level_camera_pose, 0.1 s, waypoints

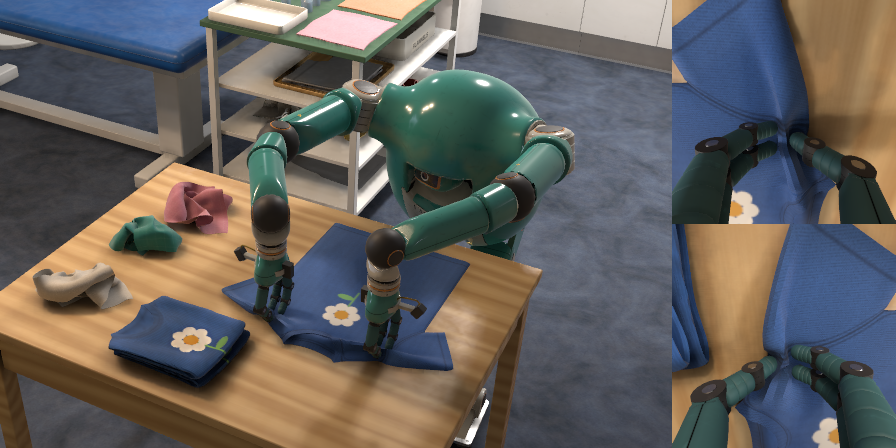R -97 1181 1480, 0 100 2, 45 -2 89, 14, tips 0 -16 144, 12 15 145, -12 15 145. L 114 1182 1377, 1 100 3, -46 3 -89, 12, tips 0 15 143, 12 -15 145, -12 -14 145. Base. Camera 1978, 1 55 84, 100 -2 0
R476795620500600502545498589014t500500500i500500500m500500500 L528795594501600503454503411012t500500500i500500500m500500500 B500500500

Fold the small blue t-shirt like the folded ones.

R476797620500600501545499589031t500492502i500509502m500509502 L528796594501600502455502411032t500511502i500491502m500490502
